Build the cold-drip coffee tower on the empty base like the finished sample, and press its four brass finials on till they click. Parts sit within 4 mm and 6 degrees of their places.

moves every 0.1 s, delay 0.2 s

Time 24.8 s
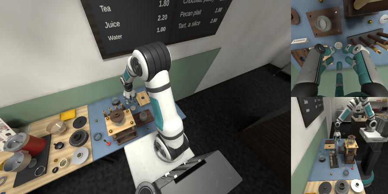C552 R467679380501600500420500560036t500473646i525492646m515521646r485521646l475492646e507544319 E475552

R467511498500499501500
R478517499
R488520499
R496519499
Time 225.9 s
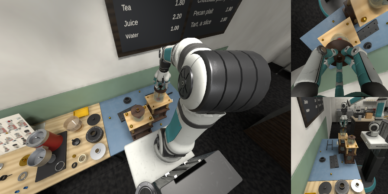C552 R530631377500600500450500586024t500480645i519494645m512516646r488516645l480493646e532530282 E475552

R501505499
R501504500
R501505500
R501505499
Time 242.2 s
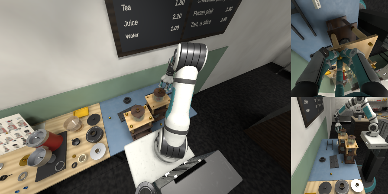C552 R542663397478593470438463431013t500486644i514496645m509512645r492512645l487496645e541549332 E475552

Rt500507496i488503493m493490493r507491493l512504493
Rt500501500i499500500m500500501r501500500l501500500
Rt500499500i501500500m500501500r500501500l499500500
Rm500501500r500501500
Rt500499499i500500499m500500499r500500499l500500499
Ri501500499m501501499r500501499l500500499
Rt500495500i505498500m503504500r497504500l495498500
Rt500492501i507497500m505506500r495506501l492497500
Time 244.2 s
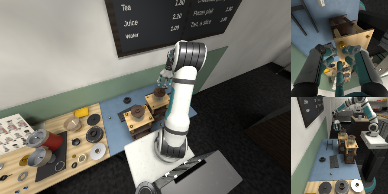C552 R538654402479593469442463428033t500476646i523493647m514520646r486520647l476492647e539548331 E475552

R465496509500493500500
R469500506500495500500
R479505504501497500500
R489510502501498500500
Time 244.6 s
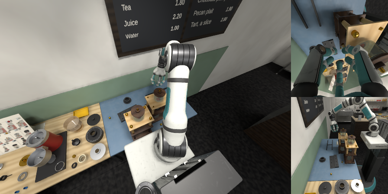C552 R525653408483593467449463423033t500475646i523492647m514520646r486520647l476492647e534551335 E475552

R495510500
hold
R500501499500500501500
R501499499
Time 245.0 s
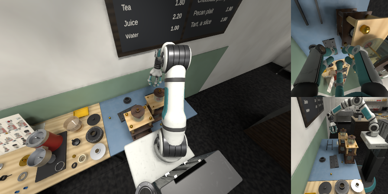C552 R520657409484593467451463421033t500475646i523492647m514520646r486520647l476492647e531553338 E475552

hold
B500504500
B500516500
B500531500
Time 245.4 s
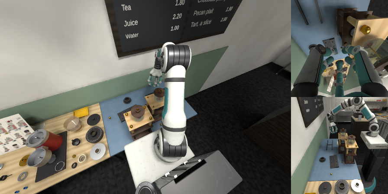C552 R520657409483593467451463421033t500475646i523492647m514520646r486520647l476492647e532554338 E475552

B499543501
B499548501
B499545501
R503500500 B500534501
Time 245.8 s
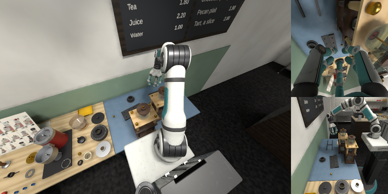C552 R519657408483593467451463421033t500475646i523492647m514520646r486520647l476492647e533553339 E475552

B500518500
hold
hold
hold
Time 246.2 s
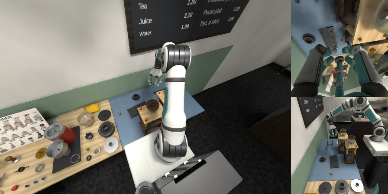C552 R521657409484593467451463421033t500475646i523492647m514520646r486520647l476492647e534553339 E475552

hold
hold
hold
hold
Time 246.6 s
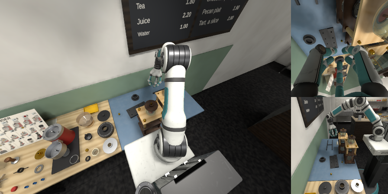C552 R520657409483593467451463421033t500475646i523492647m514520646r486520647l476492647e531554338 E475552

hold
R496497497
R490496495501501499500
R480502492501502497500
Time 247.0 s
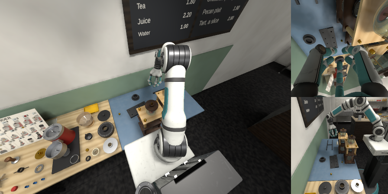C552 R520657409483593467451463421033t500475646i523492647m514520646r486520647l476492647e532554338 E475552

R470512489501503496500
R462521487502505495500
R458526485503506494500
R456528484503507494500
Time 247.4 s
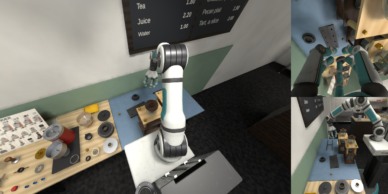C552 R510660406486594469446467423033t500475646i523492647m514520646r486520647l476492647e528552336 E475552

R457529484503507493500
R458531484504508493500
R458531485505508493500
R458531485505508493500
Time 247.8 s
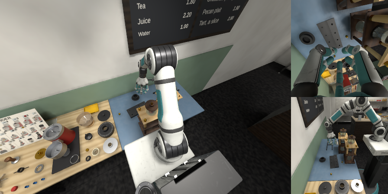C552 R491673399494596474436476427033t500475646i523492647m514520646r486520647l476492647e518553336 E475552

R458531485505509493500
R459531484505509493500
R459531485505509493500
R458531485505509493500
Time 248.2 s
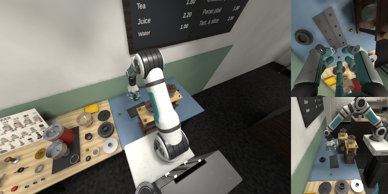C552 R473688393502598481425489435033t500475646i523492647m514520646r486520647l476492647e506557336 E475552

R458531485505508494500
R459531485505508494500
R460532486506508495500
R461533486506507495500
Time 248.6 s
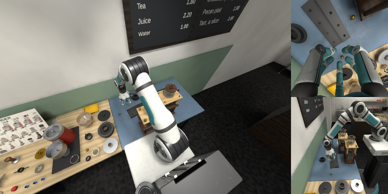C552 R454702387511599488417502445033t500475646i523492647m514520646r486520647l476492647e492566337 E475552

R462534486505507495500
R466534488504506496500
R472532490504505498500
R483526493503503499500
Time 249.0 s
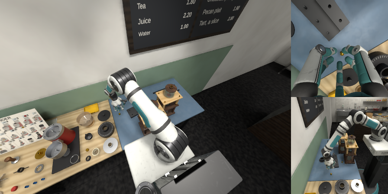C552 R437717381518598494412514455033t500475646i523492647m514520646r486520647l476492647e478579335 E475552

R493519496
R499510499
hold
hold
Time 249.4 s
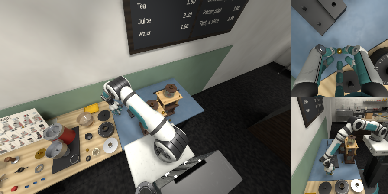C552 R431728379521598496411517459033t500475646i523492647m514520646r486520647l476492647e470591335 E475552

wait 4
R502499500
hold
hold
hold
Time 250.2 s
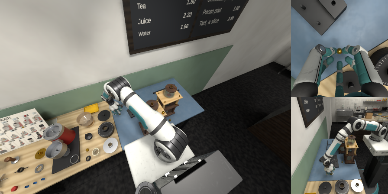C552 R430728379520598496411517458033t500475646i523492647m514520646r486520647l476492647e470592335 E475552

R502506499
R502513499
R502518500
R502519500
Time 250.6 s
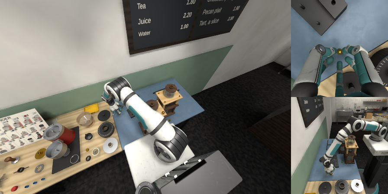C552 R431730379520598496411517458033t500475646i523492647m514520646r486520647l476492647e470592335 E475552

R502517499500501500500
R501513499
R501507500
hold
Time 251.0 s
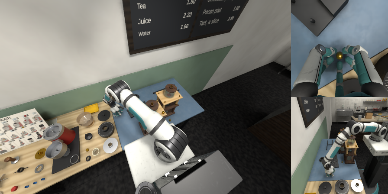C552 R431738379520598496410517459033t500475646i523492647m514520646r486520647l476492647e469599336 E475552

Rr499500500
hold
Rt500501500i498501499m499499500r500498500l501501500
R501499499t500505500i495502499m497496500r503496500l505502500
Rt500508500i495502500m495494500r505493500l508503500
Ri496502500m497496500r503496500
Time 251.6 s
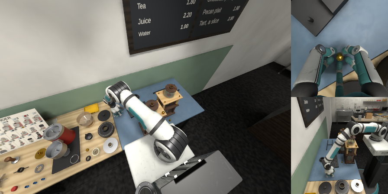C552 R431739379520598496410517459032t500476646i522492647m514519646r486519646l477492647e468601337 E475552

Ri496502500m497496500r503496500l505502500
Rt500504500i495502500m497496500r503497500l505501500
Rt500501499i499500499m499499499r501498499l502500499
Rt500507496i490503494m494492494r506491494l511503494
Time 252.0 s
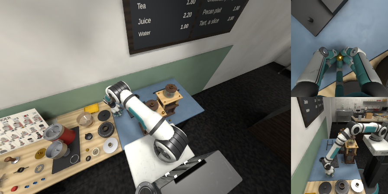C552 R431739379520598496410517459019t500483647i517495647m510515647r490514647l483495647e468601337 E475552

Rt500513491i482505488m489485487r511484487l519506487
Rt500512493i484505490m490486489r510485489l517506489
R501497500m491487491r510487490
R502490500
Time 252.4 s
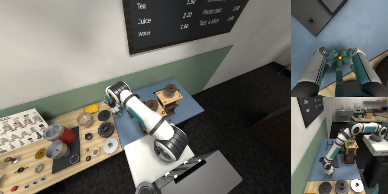C552 R431739379520598496410517459015t500484645i516495645m509513645r491512646l485495646e468601337 E475552

R504482500
R509471500
R516463501
R524459503
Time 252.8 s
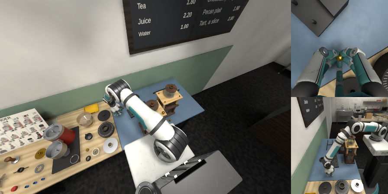C552 R432734379520598496410517459015t500484645i516495645m509513645r491513646l486495646e469597336 E475552

R532458504
R537460504t500512494i484504491m490486491r510486490l517506490
R540462504t500514492i482505489m488484488r511484488l519506487
R541464504t500515491i480506487m487482486r513482486l521507485
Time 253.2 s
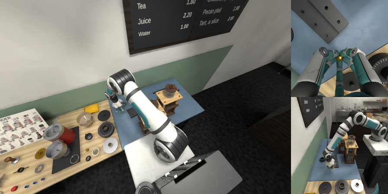C552 R441719380520598496410517459015t500484645i516495645m509513645r491513646l486495646e476581335 E475552

R542465505t500516490i478506486m486481485r513481485l522507484
R544467505l522507485
R545468505
R545468505
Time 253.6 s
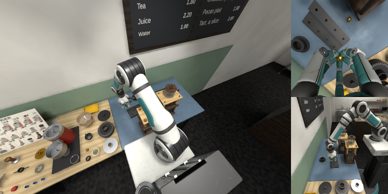C552 R460702383520598496410516459015t500485645i515495645m509513645r491512645l486495645e488565333 E475552

R545468505
R544469505
R544469505
R545468505
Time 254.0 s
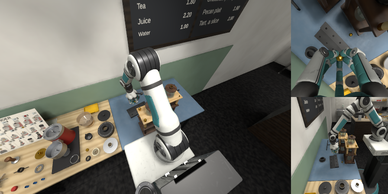C552 R477690385520598496410516459015t500485645i515495645m509513645r491512645l486495645e501553329 E475552

R545468505
R545469505
R545469506
R545469505
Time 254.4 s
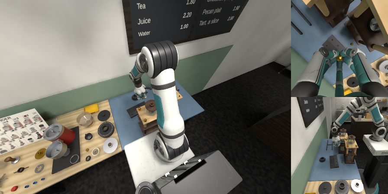C552 R498675388520598496410516459015t500485645i515495645m509513645r491512645l486495645e513544322 E475552

R545470505
R544473505500499499500
R542476505
R535484504
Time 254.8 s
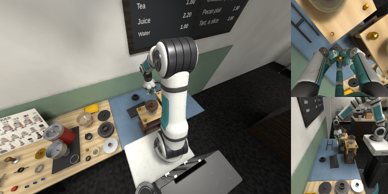C552 R517662390520598496410516459015t500485645i515495645m509513645r491512645l486495645e523539315 E475552

R527492503
R516501501t500513492i482504489m489483488r512484488l518506488
R507507500t500511494i486503492m491486491r510487491l515505491
R502506499
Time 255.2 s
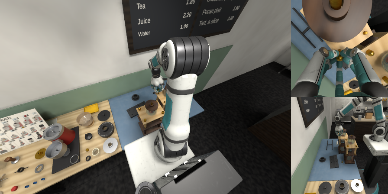C552 R531656392520598496411517459015t500485645i515495645m509513645r491512646l486495645e528537312 E475552

hold
Ri485504492
hold
hold
hold
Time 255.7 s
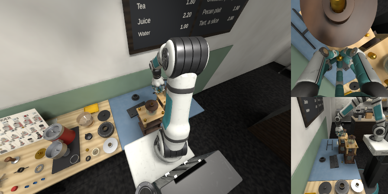C552 R532659392520598496411517458015t500484645i516495645m510513646r491513646l486495646e528537313 E475552

R500500499
hold
hold
hold
R500501499
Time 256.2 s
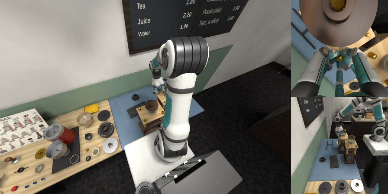C552 R532659392521598496411517458015t500484646i516495646m510513646r491513646l486495646e528537313 E475552

R500503499
R500504499
R500505498
R500505498
R500505498
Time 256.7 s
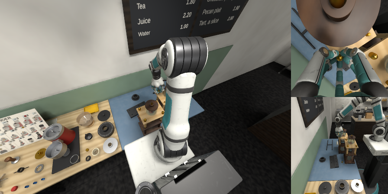C552 R531660392520598496411517458015t500484646i516495646m510513646r491513646l486495646e528538314 E475552

R501505499
R501504499
R501504499
R501505499
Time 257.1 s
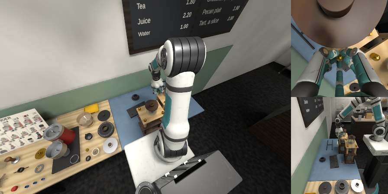C552 R531663392521598496411517458015t500484646i516495646m510513646r491513646l486495646e528538315 E475552

R501505499
R501499499t501513493i483505490m488485489r510485490l516504490
Rt501514492i481505488m487484487r511484488l518505489
Rt501514492
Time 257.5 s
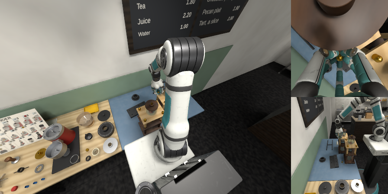C552 R531664392520598496411517459015t500484646i516495646m510513646r492512646l486495645e528539316 E475552

Rt501514492
Rt501514492i482505489m488484488
hold
Rt501513492i483505490m489485489r510486489l517505490
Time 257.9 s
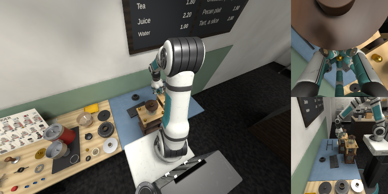C552 R531664392520598496411517458015t500484646i516495645m509513645r491512646l486495646e528539316 E475552

R501503499t501512494i485504492m490487491r509488491l515504492
R501507499t501512494
R500509499t501513492i483505490m489485489r510486490l516505490
R501511499t501515491i481506488m488484487r511485488l519506488
R501512499t500516490i478507485m486482485r513482485l522508484
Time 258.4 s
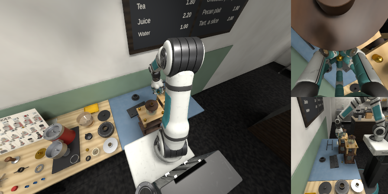C552 R531665393521598497411517459015t500484646i516495645m510512645r491512645l486495646e528539317 E475552

Rl522508485
R501506499m486483486r513483486
R501500499
R501498499
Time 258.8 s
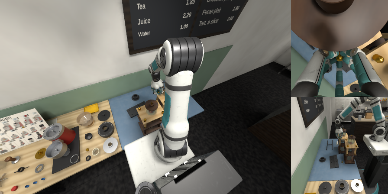C552 R531665393521598497411518459014t500484645i516494645m510511644r492511644l487495645e527539318 E475552

hold
R501498499t500516491i479507487l521507486
Rt500511494i485505491m491487491r509488491l515505491
Rt500510495i486504492m492488492r508489492l514505492
Rt500505498i493502497m496494497r504495497l507502497
Rt500500499i499500500m500500499r500499500l501500500
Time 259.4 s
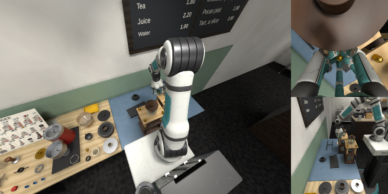C552 R531665392520598496411517458015t500484646i516495645m510512645r491511645l486495645e528539316 E475552

Rt500500499i500500499r500500499l500500499
Rt500499499i500500499m500500499r500500499l500500499
Ri500500499m500500499r500500499l499500499
Rt500498500i501500500m501501500r499501500l498500500
Rt500495500i504498500m503504500r497504500l494498500
Rt500495501i506498501m503505501r495506501l493498501
hold
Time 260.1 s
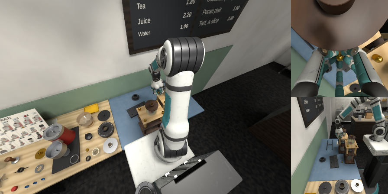C552 R531665392520598496411517458020t500481645i518494646m511514645r490513645l484495645e528539316 E475552

Rt500498501i502499501
R501494499r499502501
R501486499r499502501
R500473498501504500500
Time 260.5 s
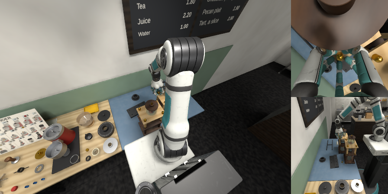C552 R531664392520598496411517458030t500476646i524492646m514519646r487518645l478493646e528539316 E475552

R499460498503508501500
R497452495504512501500
R494449492505516501500
R489453489505517502500
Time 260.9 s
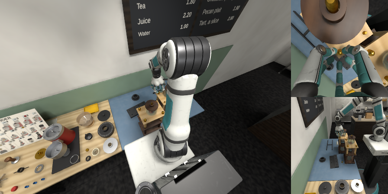C552 R531654392520598497408517464032t500476647i523492647m514519646r486520646l477493646e529536309 E475552

R486461486504516502500
R489473484503514501500
R495484483502511501500
R505494481502511502500
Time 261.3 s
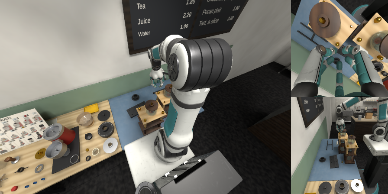C552 R526634388517598500402517488032t500476647i523492647m514519646r486520646l477493646e530532295 E475552

R515502477503513502500
R526511473504517502500
R535518470505521503500
R540523471506524504500
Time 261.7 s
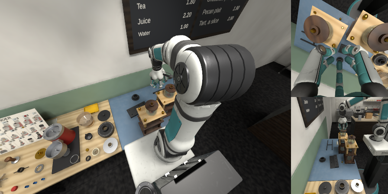C552 R527630379515599501401515507032t500476647i523492647m514519646r486520646l477493646e531531285 E475552

R540525473506526504500
R540526474506527504500
R540527475505528504500
R541527475505528504500
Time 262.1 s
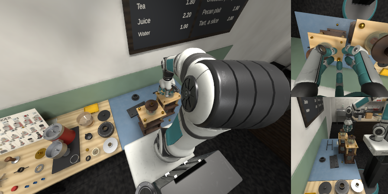C552 R541638369511599505408509537032t500476647i523492647m514519646r486520646l477493646e532531275 E475552

R541527476505528504500
R541528476504528505500
R541528476504528506500
R539529477504528506500
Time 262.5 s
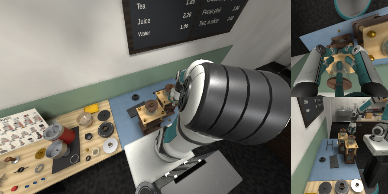C552 R560652357506599510435497576032t500476647i523492647m514519646r486520646l477493646e530531273 E475552

R537531479503528505500
R534532482503526505500
R529533485503523505500
R522534489502521505500
